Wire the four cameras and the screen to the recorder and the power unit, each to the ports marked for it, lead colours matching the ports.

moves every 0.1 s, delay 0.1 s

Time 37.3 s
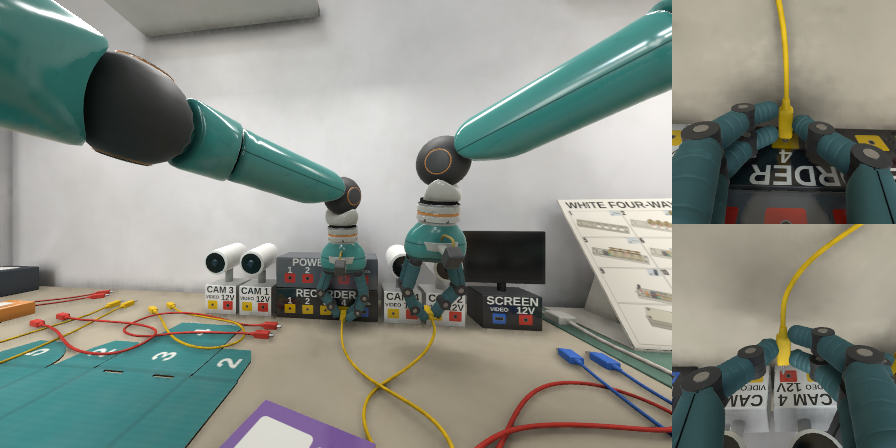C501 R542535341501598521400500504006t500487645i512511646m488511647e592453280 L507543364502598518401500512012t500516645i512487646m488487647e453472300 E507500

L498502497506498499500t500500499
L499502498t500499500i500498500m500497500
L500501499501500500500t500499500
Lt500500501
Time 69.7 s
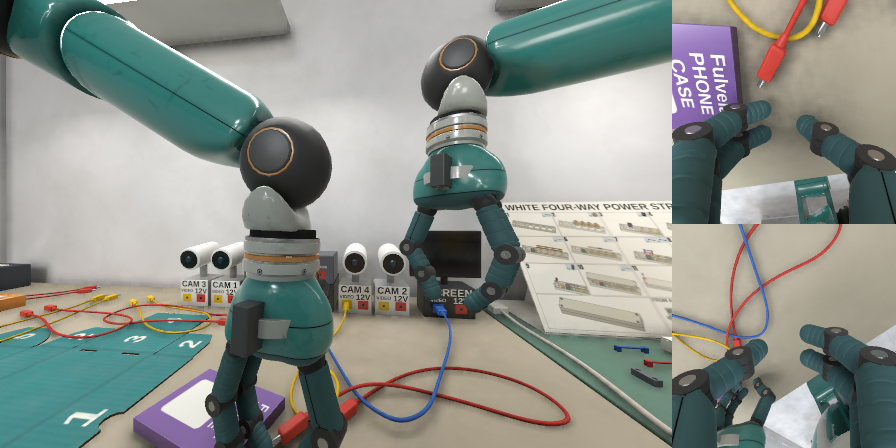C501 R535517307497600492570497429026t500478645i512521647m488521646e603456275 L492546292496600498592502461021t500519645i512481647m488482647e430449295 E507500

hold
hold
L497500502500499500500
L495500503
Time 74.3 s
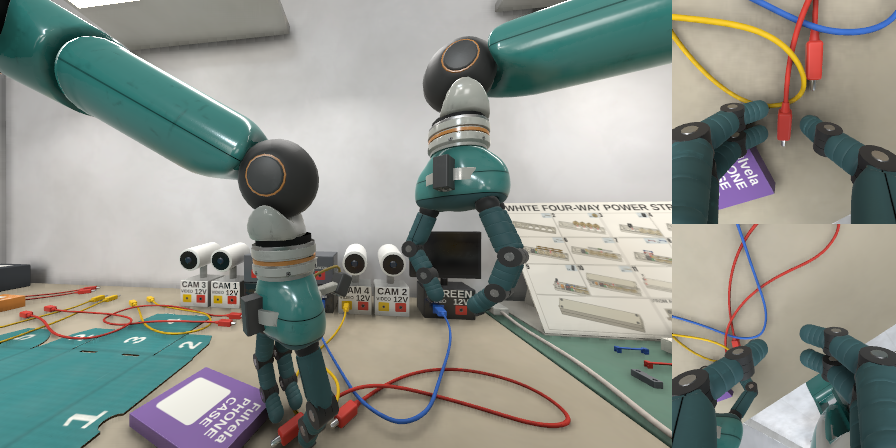C501 R535518307497600492570497429026t500478645i512521647m488521646e603456275 L494547305505600508565503424026t500522645i512479647m488479647e425453295 E507500

Rt500503499i500497499m500498499 Lt500496500i500506500m500505500
Rt500510497i500492498m500492498 Lt500496500i500506500m500505500
Rt500500501i500499500m500500501 Lt500496500i500506500m500505500
Rt500507498i500494499m500494499 Lt500496501i500506500m500505500
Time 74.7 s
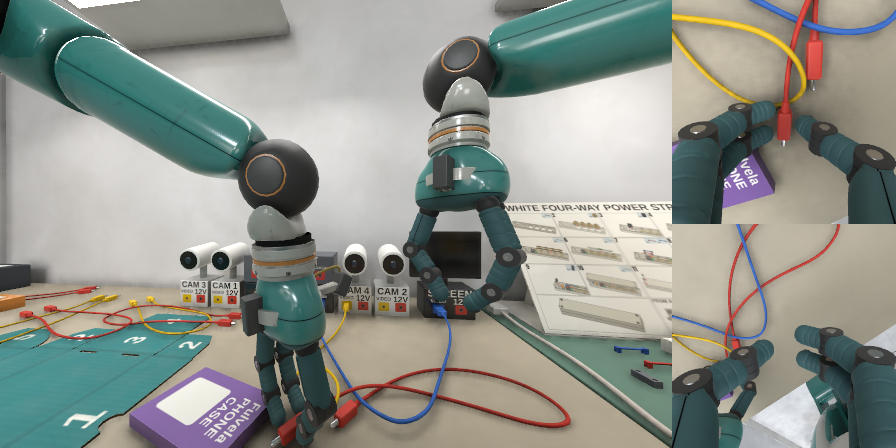C501 R535518307497600492570497429013t500485643i512515645m488516645e603456275 L494547305505600508565503424014t500517645i512486647m488485647e425453295 E507500

Rt500494502i500504501m500503501 Lt500496500i500506499m500506499
Rm500503501 Lt500501500i500501499m500506500
Lt500495498i500505498m500503499
Ri500503501 Lt500486494i500510495m500508496
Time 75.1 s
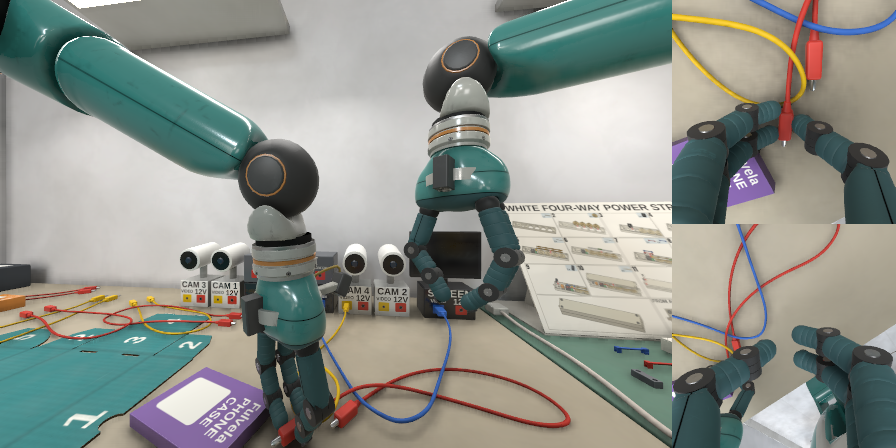C501 R535518307497600492570497429018t500482645i512517646m488517646e603456275 L494547305505600508565503424010t500516646i512489647m488490647e425453295 E507500

Lt500478490i500516493m500513493
Lt500478489i500517492m500515493
Lm500515493
hold
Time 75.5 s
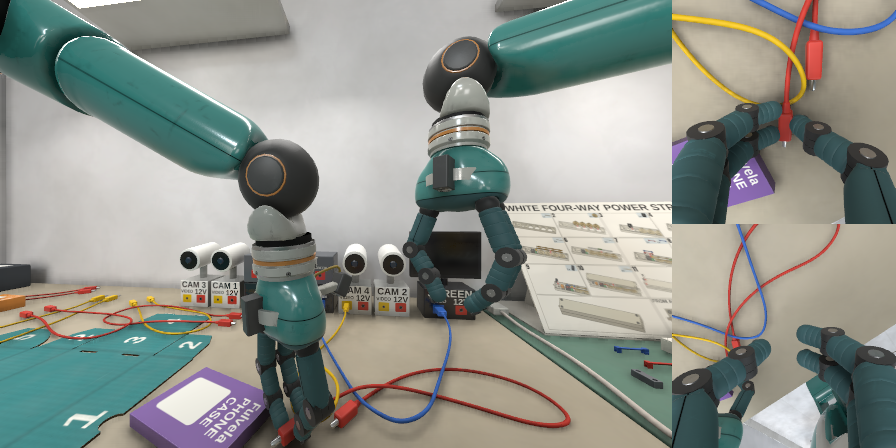C501 R535518307497600492570497429021t500480645i512518646m488518646e603456275 L494547305505600508565503424006t500513645i512490647m488490646e425453295 E507500

Lt500480490i500518492
hold
R497500501 L500498500
R490500502 L500493500
R483500502 L499487500
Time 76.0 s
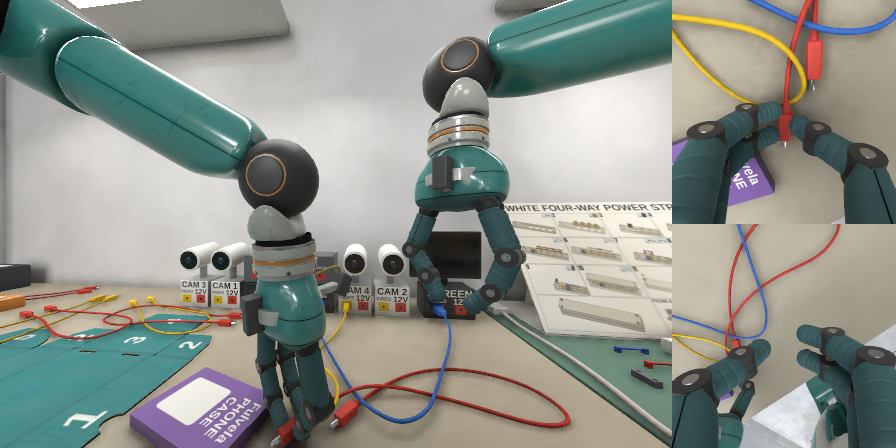C501 R534518307497600492570497429021t500480645i512518646m488518646e601456276 L494546305505600508565503424006t500513645i512490647m488490646e425452295 E507500

R478500503 L498481501
R476500504e481498510 L495474505499499501500e493484492
R475500503e479497509 L489467510498500502500e490481490
R475500503e479499509 L483466516497500504500
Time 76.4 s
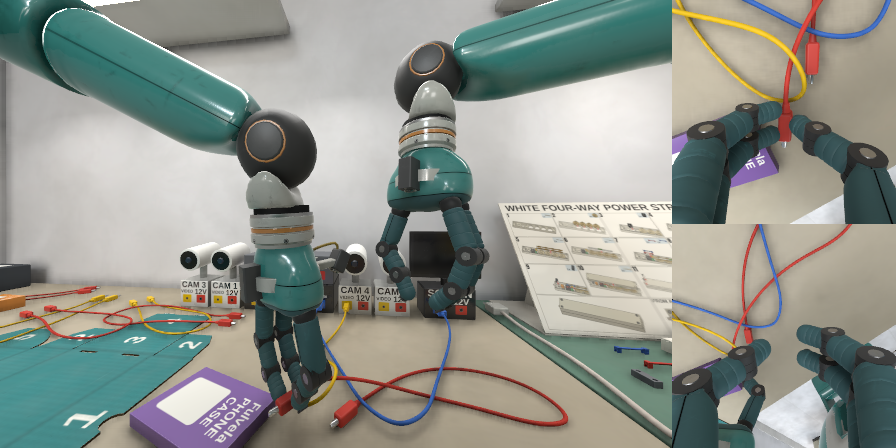C501 R526518308497600492570497429021t500480645i512518646m488518646e595456279 L493538305505600508566503424006t500513645i512490647m488490646e423448293 E507500

R475500503e479500508 L478471521497500505500
R475501504 L474477524496500505500
R475499504 L472480527495500505500
R478500503 L473488524495500505500
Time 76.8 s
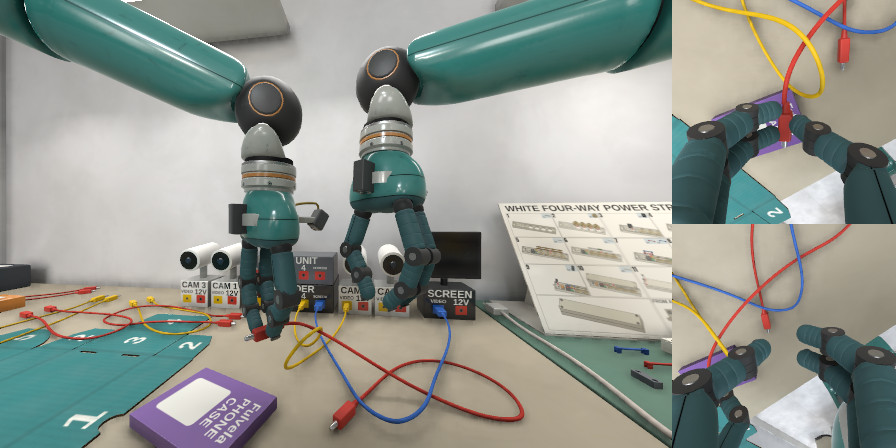C501 R513518310497600492570497429021t500480645i512518646m488518646e582456284 L481524315498600502565503424006t500513645i512490647m488490646e416443288 E507500

R483499503 L478492520497499504500
R489500502 L486495513498500503500
L494498505499500502500
R499500500
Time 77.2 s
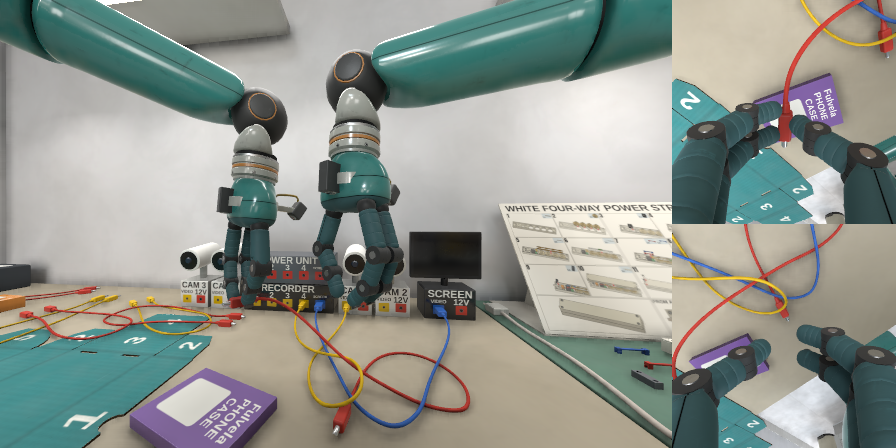C501 R507518310497600492570497429021t500480645i512518646m488518646e578457285 L473521322493600497565502424006t500513645i512490647m488490646e415443288 E507500

hold
hold
R499507498501497500500t500502500i500498500m500499500
R498515495501492500500t500508497i500494498m500494498
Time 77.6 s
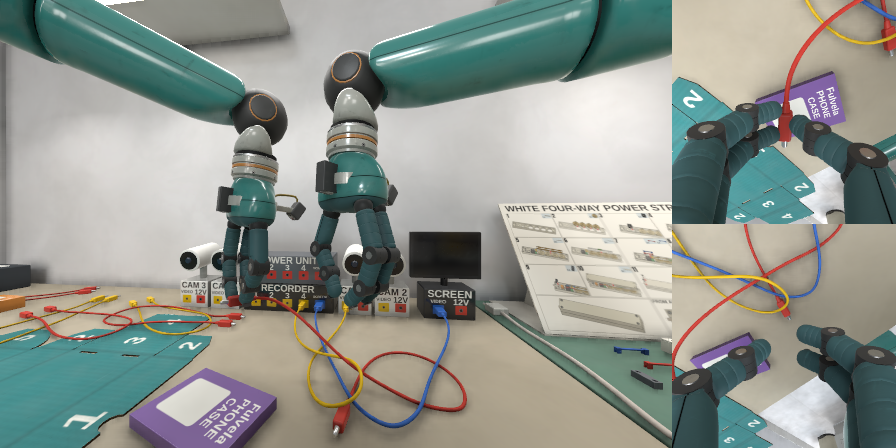C501 R507518310497600493571497429021t500480645i512518646m488518646e577457285 L473521322492600497565503424006t500513645i512490647m488490646e415443288 E507500

R497523493501489499500t500503499i500498499m500498499e497509503
R496530492502487499500t500499501i500501501m500500501e496510503
R496536492502486499500i500503501
R496539493502487499500i500502501m500502501
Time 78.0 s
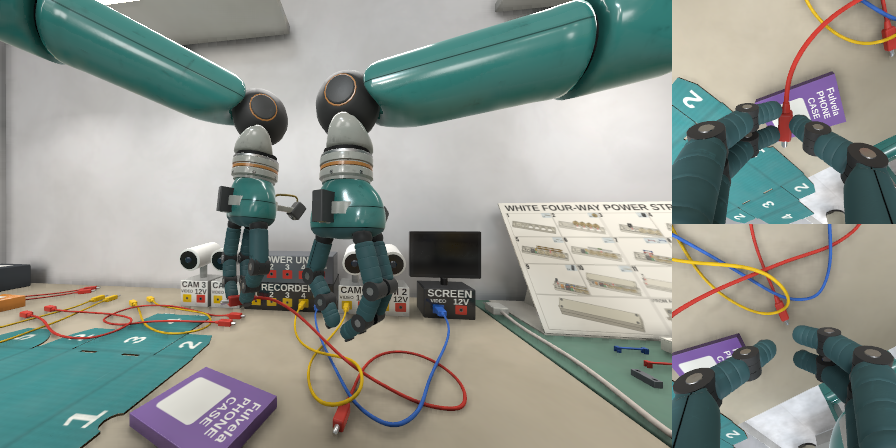C501 R505529307499600495582498443016t500483645i512516646m488516646e576462286 L473521322492600497565503424006t500513645i512490647m488490646e415443288 E507500

R497538494502490499500
R498532496501493500500
R499524498
R500516500500499500500
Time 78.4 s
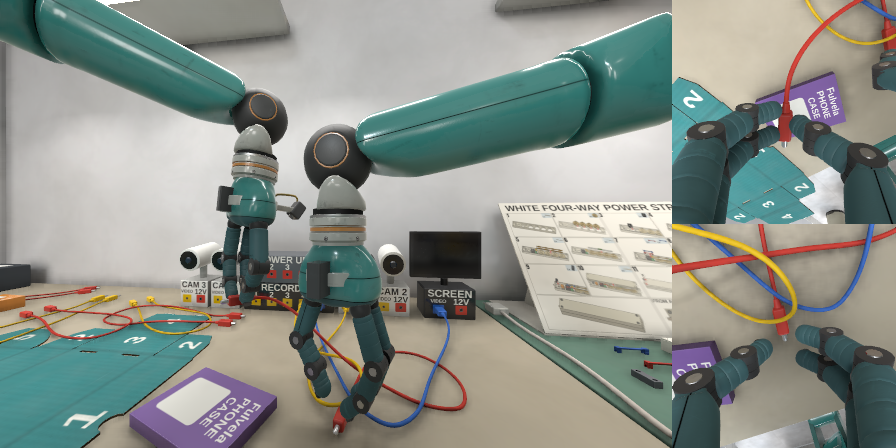C501 R504544305500600496589498454018t500482646i512517647m488517647e574469287 L473521322492600497565503424006t500513645i512490647m488490646e415443288 E507500

R500510500
R500507500
hold
hold
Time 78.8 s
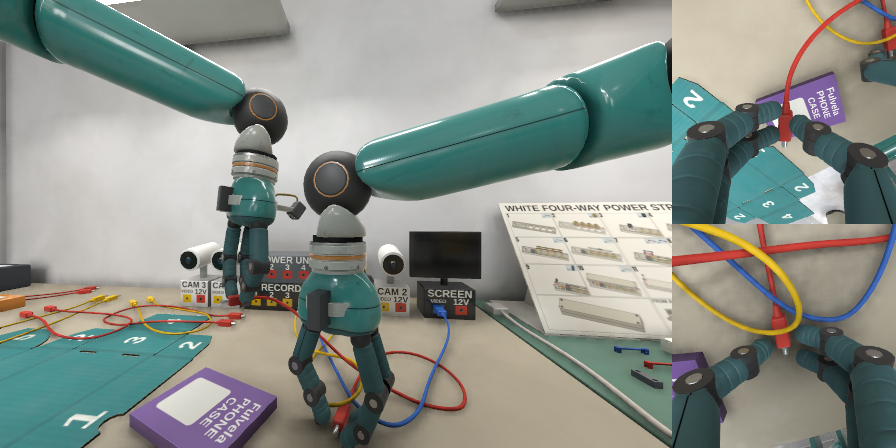C501 R504549305500600496589498455018t500482645i512517647m488517647e574473288 L473521322492600497565503424006t500513645i512490647m488490646e415443288 E507500

hold
R501500503t500499500m500501500e499496500
R502500506t500498500
R502500508
